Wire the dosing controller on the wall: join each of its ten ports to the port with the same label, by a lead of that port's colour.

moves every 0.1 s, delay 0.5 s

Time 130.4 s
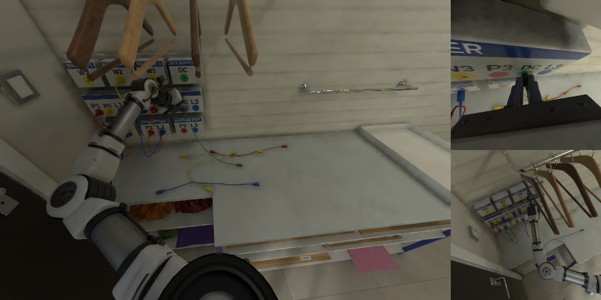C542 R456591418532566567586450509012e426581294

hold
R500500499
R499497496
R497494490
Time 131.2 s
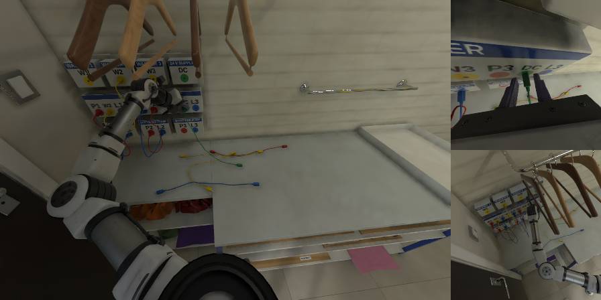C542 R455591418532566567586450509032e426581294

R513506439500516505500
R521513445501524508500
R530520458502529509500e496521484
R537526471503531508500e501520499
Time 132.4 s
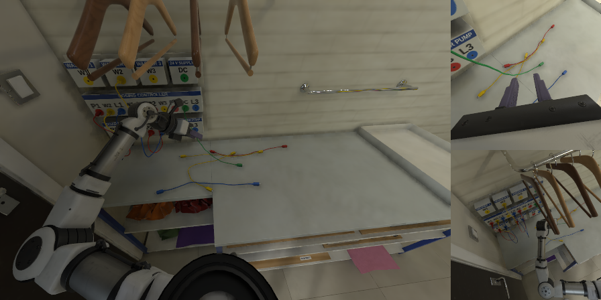C542 R478603378557571541577470444032e417596273

R541532507510530502500e526515533
R540534507509529500500e528515531
R537536507507523500500e527515526
R531536506505515500500e523515519
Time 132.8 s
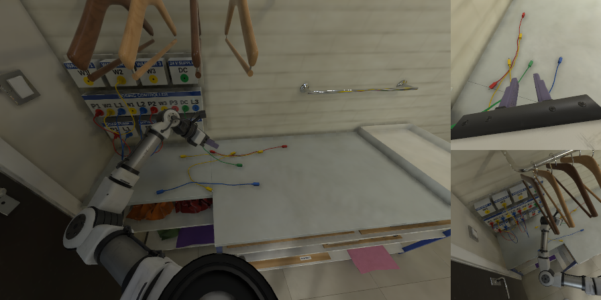C542 R495616380566571522546483413032e424604286

R519529504503508500500e514513509
R508520502e506509502
R502510501
hold
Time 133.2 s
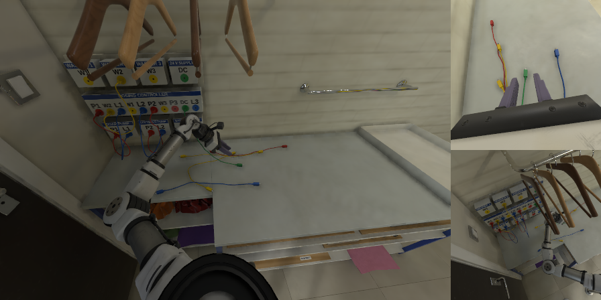C542 R512630383571571501506496400032e435610300

hold
hold
hold
hold
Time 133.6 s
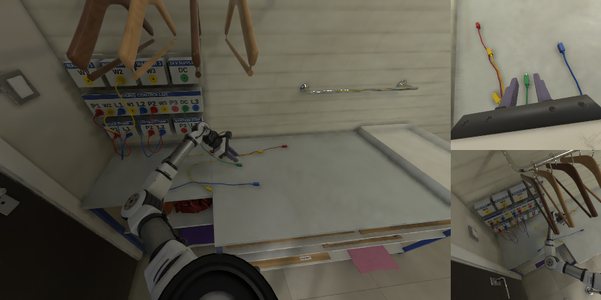C542 R520641384570571496495499400032e441615305

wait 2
R502505500501502500500
R504510501501503499500e506502502
R507517501500506499500e510502505
R507521501500507500500
R505523501500506501500
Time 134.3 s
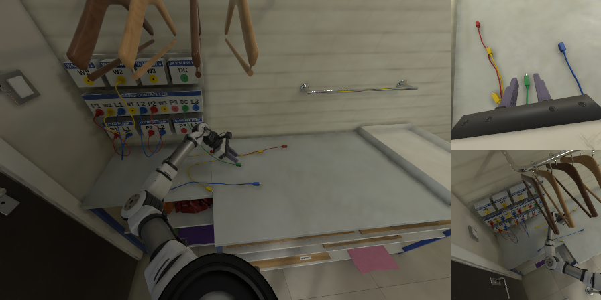C542 R520642385570571497496500400032e441615305

R503519501
R501513501
R500508500
R500504500
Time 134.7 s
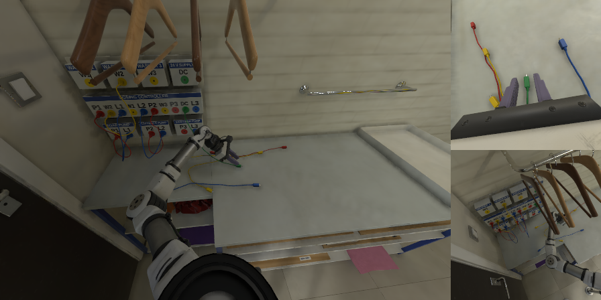C542 R521648385571570493489500401032e444618306

hold
hold
hold
R500500500500500500468
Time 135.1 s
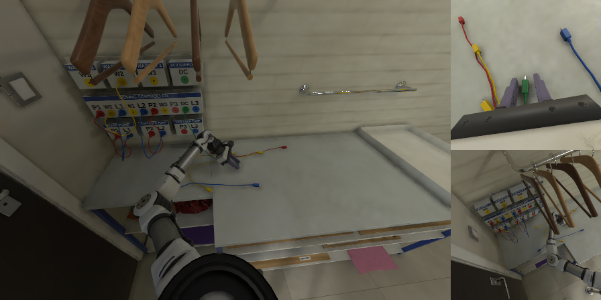C542 R523655385570571490486500401032e447621308

hold
hold
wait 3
R500499500
R500493500
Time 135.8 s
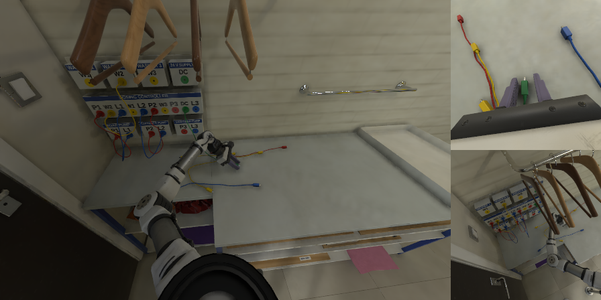C542 R523656385570571490486500401032e447621307

R499485500
R493472500498498500500e492486501
R485461499495494500500e487480499
R478454499490488500500e484477496
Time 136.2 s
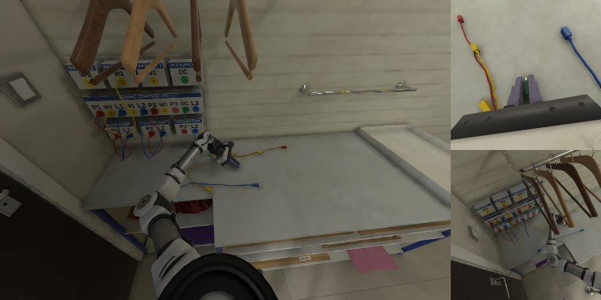C542 R523656385570571490486500401012e447621307

R474454499485482500500e484477495
R474458500481479499500e485480493
R476463500480478497500e486483492
R477465500480477495500e486486490
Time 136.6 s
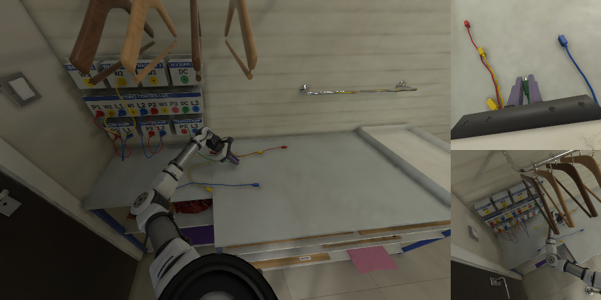C542 R521647385570571490488498401012e446618308

R477466500481477494500e485489486
R477465500482477493500e486490487
R477465501482478491500e486492484
R477465501483477489500e486495483
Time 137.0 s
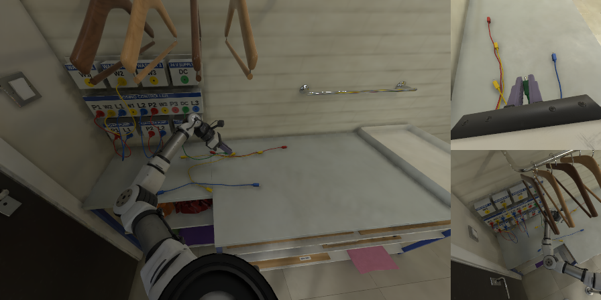C542 R510629385573569494514476404012e439609305

R477465501484477488500e485495480
R477465502485477487500
R476464502486477485500
R476465502488477484500
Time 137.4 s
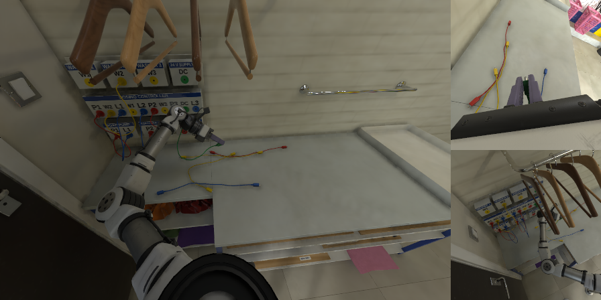C542 R501615385579561502540450424012e433604300

R476465503489477483500e486500473
R476464503490477483500
R475463504492477482500
R474463504494477481500
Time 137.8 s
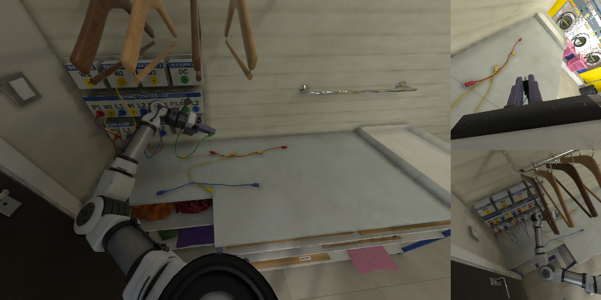C542 R491600386586549517550427454012e427601292

R473464505495477480500e491502474
R472462507497478480500e491497474
R471460510498478481500
R473462523500481484500
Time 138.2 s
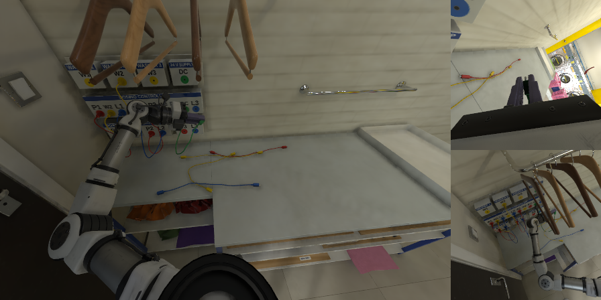C542 R481585387586532540542411482012e421601282

R477467537501486488500
R485480547501492494500e508484532
R492492547500497498500e512486537
R497498536
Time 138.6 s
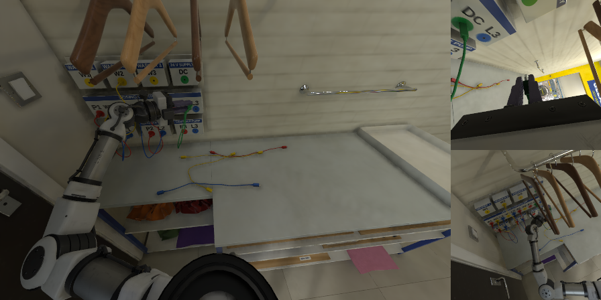C542 R469569390575512565518402499012e417601271

R499500523
R499501511
hold
hold
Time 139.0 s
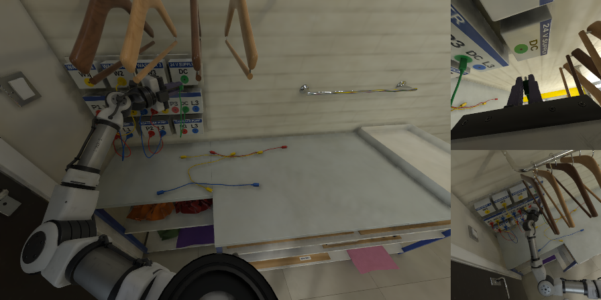C542 R461557405563502577503400500012e418595276

hold
hold
R501500492
R502500482500499500500
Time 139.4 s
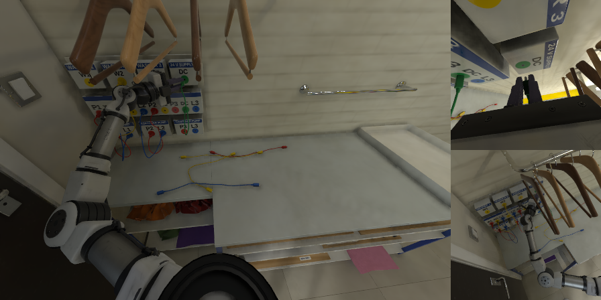C542 R460557414563502577503400500012e422593286

R503500467
R505500454e485505458
R506501446500501500500e486506453
R508502444500503502500e489507453
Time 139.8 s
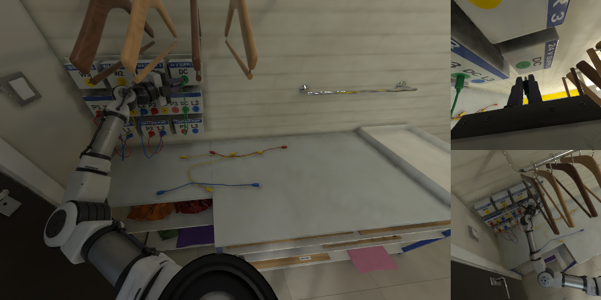C542 R460557413563503577504400500012e422593285

R513511447500507506500e494511463
R518520454499512511500e498514476
R522529470500516515500e501513494
R524534485501519518500e503509511
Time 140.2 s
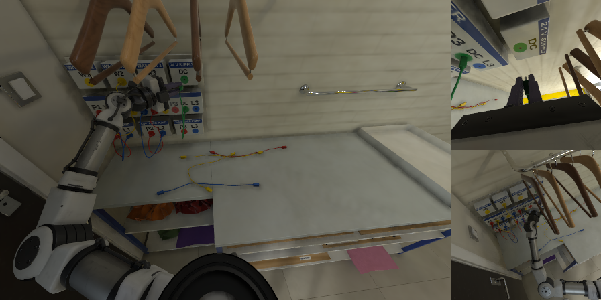C542 R462557398562502578503400500012e417595274

R524537497502520519500e505505524
R522536502503520519500e506501529
R521535504504520518500e507500530
R520535504506519518500e507498528
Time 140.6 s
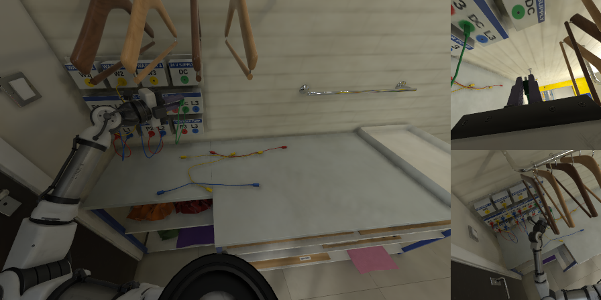C542 R468563378570510571514401500012e414599257

R519534505507519518500e508499527
R519534505509519517500e508498525
R519534505510519516500
R519534505511518516500
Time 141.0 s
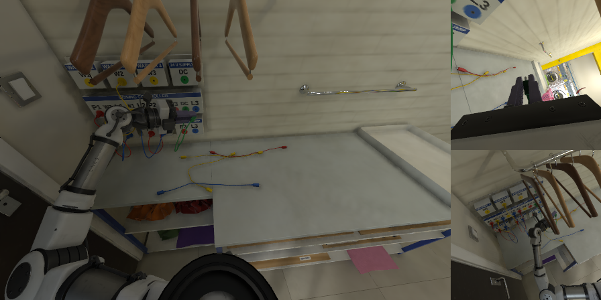C542 R477578376582528550538408488012e416602265

R518534505512518515500
R518534506512519514500
R518533506513519513500e511502520
R518533506515518512500e511503519
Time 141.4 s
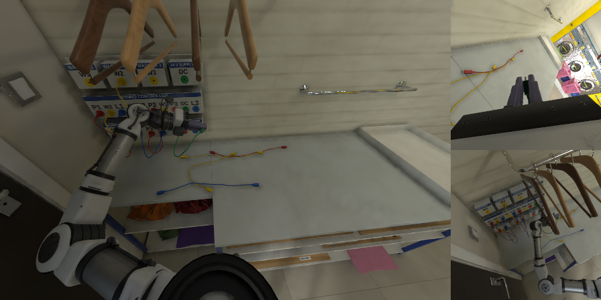C542 R485592378585544531553423465012e419602277

R518533506516518511500e511506516
R518532507516519510500e512509515
R518532507517519509500e512510514
R518533507517519507500e512512512
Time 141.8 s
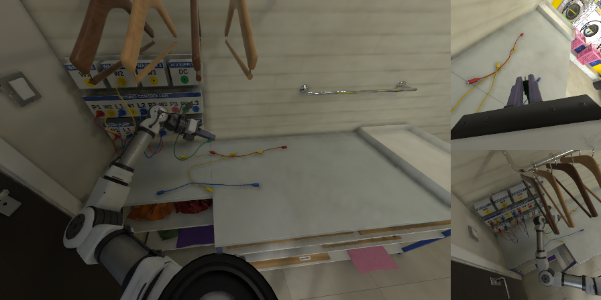C542 R492605380581556518554440441012e424603286

R519535507518518506500e512515510
R519538508517517505500e513517509
R518543508515514503500e513521506
R515547507511511502500e513523503
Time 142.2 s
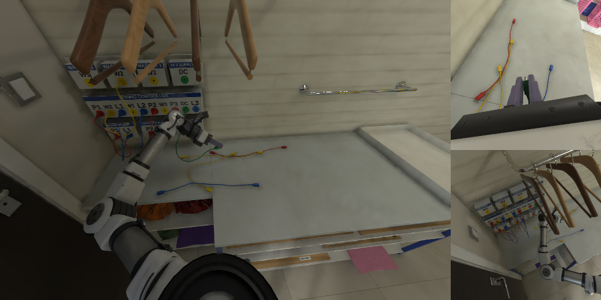C542 R501620383575566509540467414012e429606294

R510544504506506501500e511522500
R505536502e508517498
R502525501e504511497
R500516500
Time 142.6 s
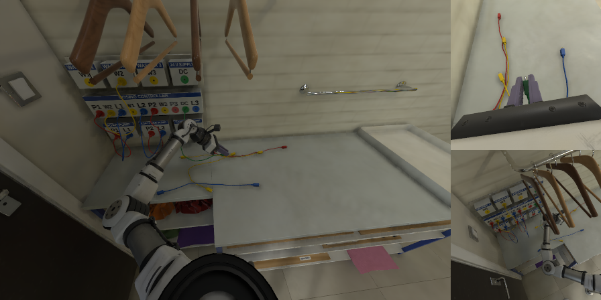C542 R508636386571570507517492402012e434612298

R499507500
hold
hold
R500500500500500500510
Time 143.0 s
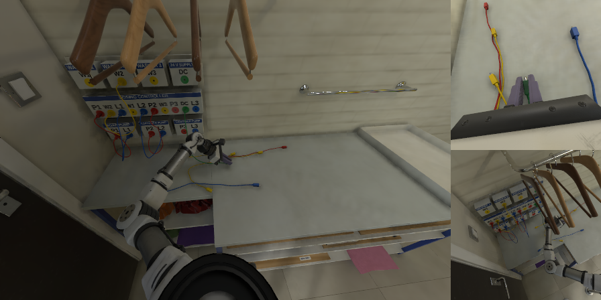C542 R512653387571570507509500400012e439621299

R500500500500500500508
hold
hold
hold
R497500499
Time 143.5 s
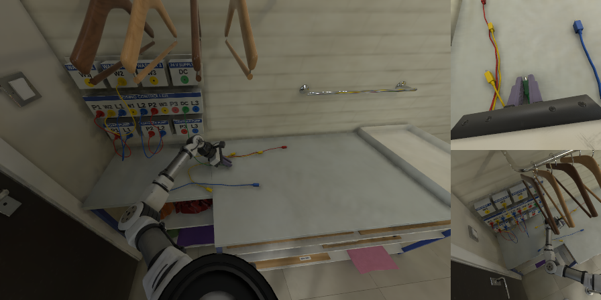C542 R512656388571570507510500400012e439622299

R494500499
R492500499
R492500499500500501500
R495500499
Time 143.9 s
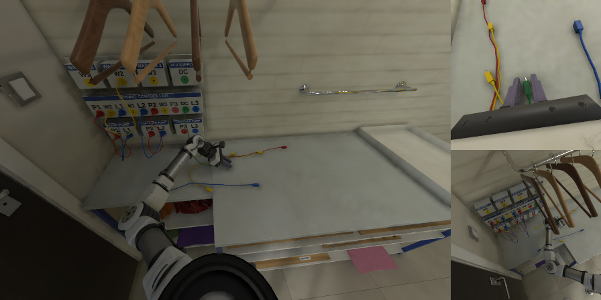C542 R512656388571570507510500400020e439622299

hold
hold
R495501499
R490501498
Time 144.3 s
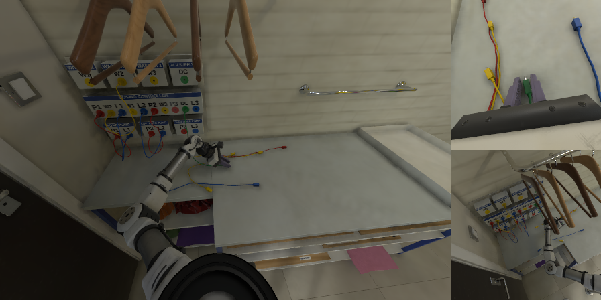C542 R510656387571570507510500400020e439622298

R492500499
hold
hold
R500500500500500500492
hold
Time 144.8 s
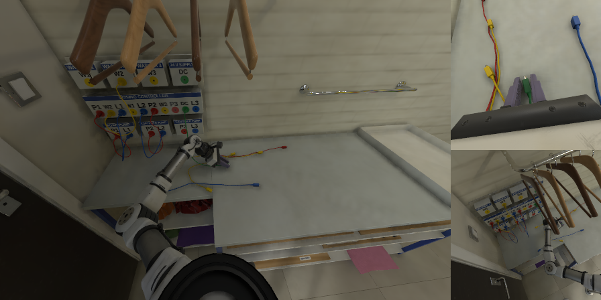C542 R508656387570571507509500400020e438622297

R500500500500500500492
R500500500500500500494
hold
R500500500500500500495
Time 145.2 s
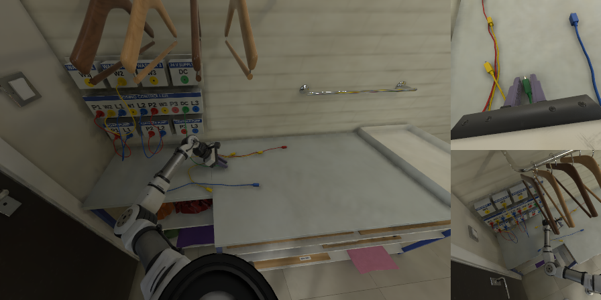C542 R506656387570571507510500400020e438622296

R500499500500500500495
R500493500
R500484500
R500470500498498500500e494484503
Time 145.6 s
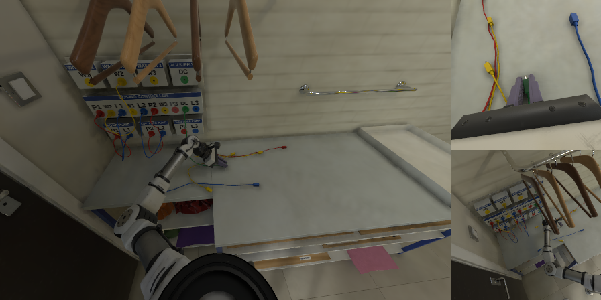C542 R506656387570571507510500400012e438622296

R500457499495495499500e492477505
R499447500489489498500e491473504
R499444500484483496500e492472505
R498448500480480494500e492475501
R496452499479479492500e493480499
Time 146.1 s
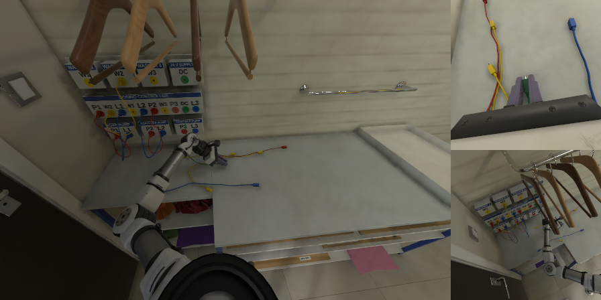C542 R506651387570571507510500400012e437621297

R493454499480478490500e491482495
R490455500481478489500e490484492
R486456500482478487500e489487489
R483458500483478486500e489491487
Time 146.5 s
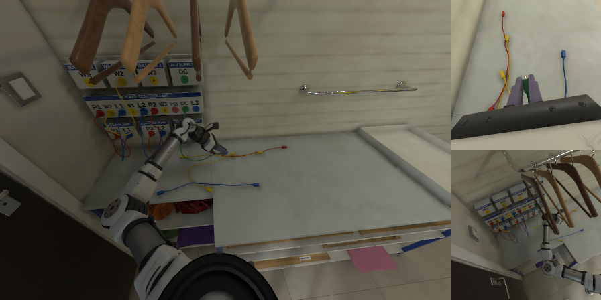C542 R506629387571570508528482406012e434610299

R480459499484478485500e487493482
R478460499485478484500e487497479
R474461499487478482500e486499475
R472464500488478481500
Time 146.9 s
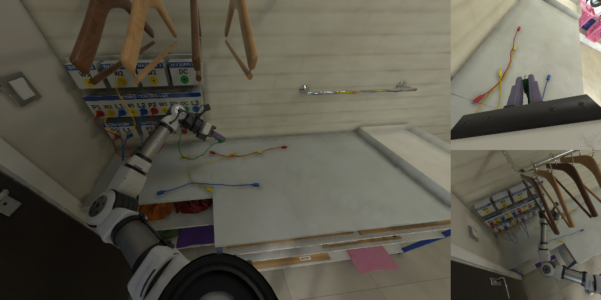C542 R502610386577562513550452428012e430602297

R469465500490478480500
R468466500492479480500
R466466502493478479500e489504470
R465466504494478479500e490501471
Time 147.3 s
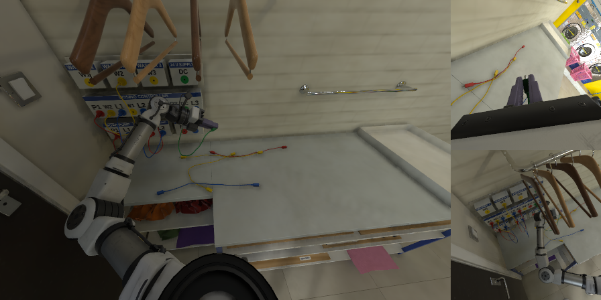C542 R495595386583550525556430456012e425599290

R464464507497478478500e492500475
R464463513499479479500e495499483
R471467530500482482500e500493504
R479474547500486487500e506489526
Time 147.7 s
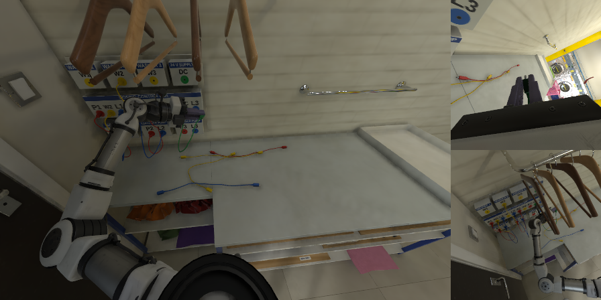C542 R481578386583529548540409487012e420600279

R488485554500492493500e511487538
R493493551e515489542
R497498538e514493533
R499500524e510496522
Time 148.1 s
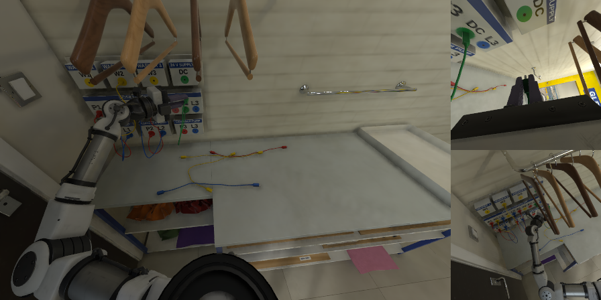C542 R468565389572511569516401499012e416600269

R500501511e504497508
Re501499502
hold
R500500500
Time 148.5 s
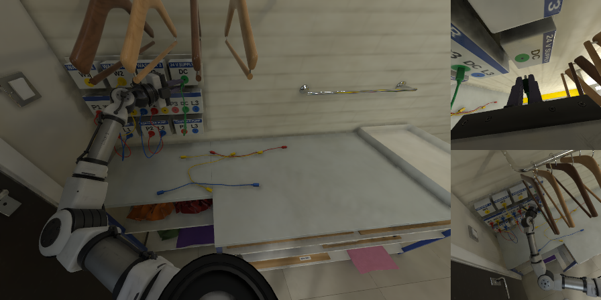C542 R461557411564503577503400501012e420595282

hold
R500500501
R498501506
R497501511
R499501512
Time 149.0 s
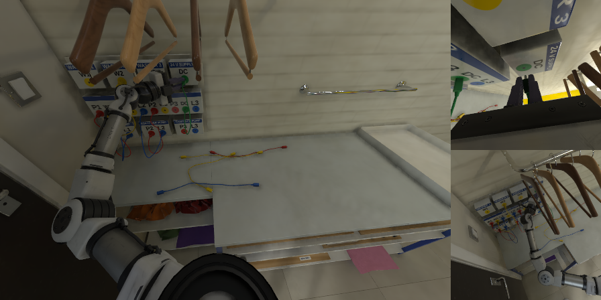C542 R461557416563503578504400501012e423594288

R501499511501500500500
R500499509
R499501508
hold
hold
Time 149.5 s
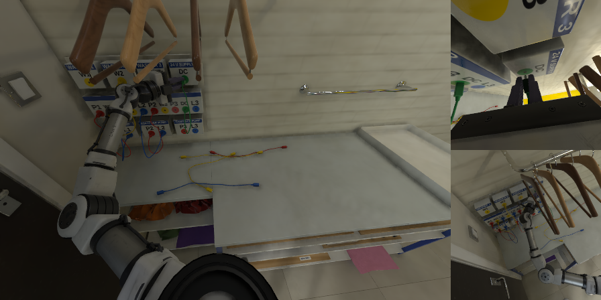C542 R460558419563503577504400501012e424594290

R499501505
hold
hold
R499500503
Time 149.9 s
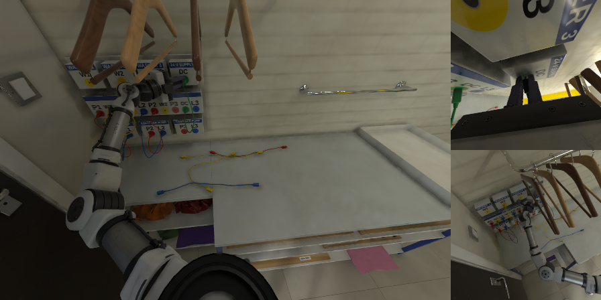C542 R460558421564502577504400500012e426594294

R500500500
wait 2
R500500500500500500510
R500500500500500500509
hold
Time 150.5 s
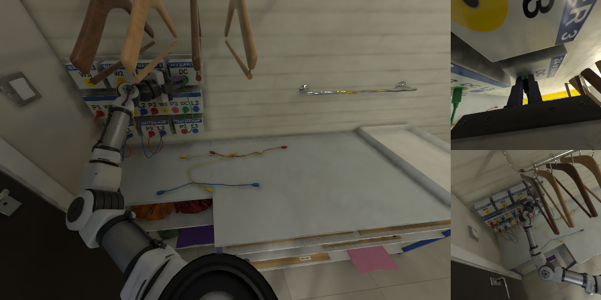C542 R460558421564503577504400500012e426594294

hold
R500501499
R501500493e495498492
R502500488
R502499490
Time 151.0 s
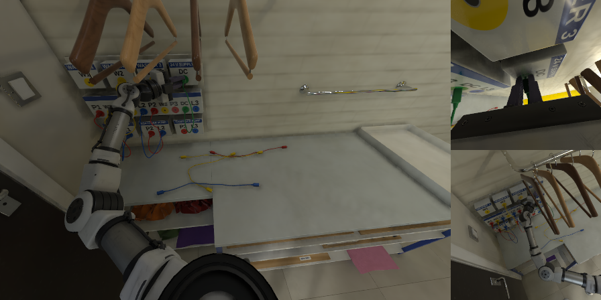C542 R460558421563502577504400500012e426594293

hold
hold
hold
R500500500
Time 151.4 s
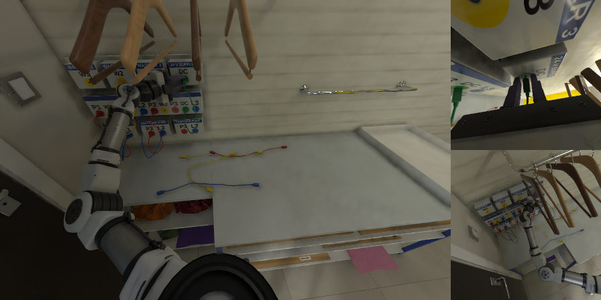C542 R461558420563502577504400500021e425594292

hold
R500500500500500500492
R500500500
R500500500500500500492
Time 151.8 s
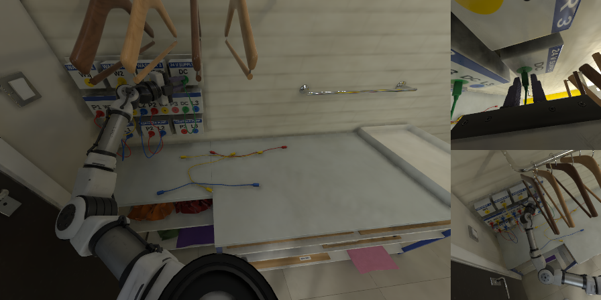C542 R461558417563502577504400500021e424594289

R500500500500500500494
hold
hold
R500500500500500500494
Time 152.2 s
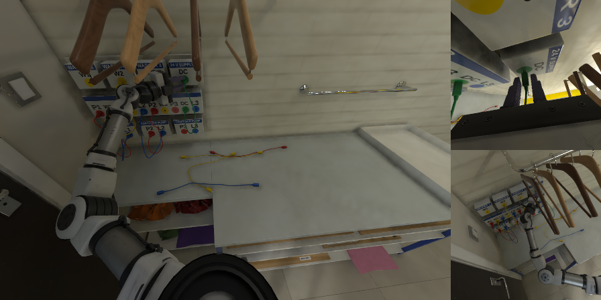C542 R461558417563502577504400500021e424594289

hold
hold
R500500503
R500500507
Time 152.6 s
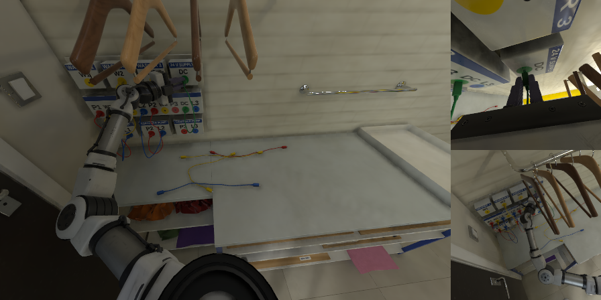C542 R461558417563502577504400500013e424594289

R499500510
R499500513
R499500512
hold
R500501505
R501501500
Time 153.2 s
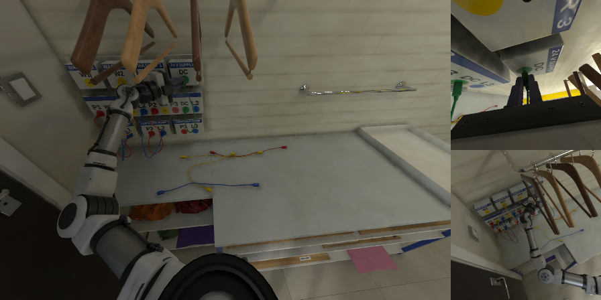C542 R461558418564503577504400500012e424594290

R501501499
hold
R501501499
hold
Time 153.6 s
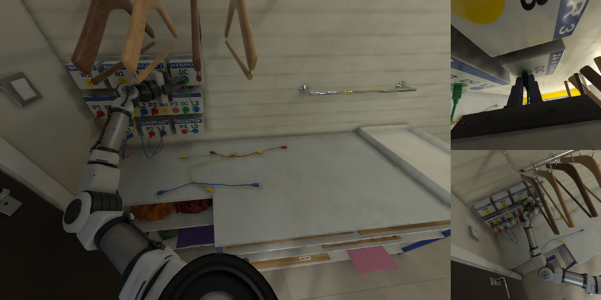C542 R461558420565503576504400500012e425594293

R500500500500500500500
hold
hold
hold
hold
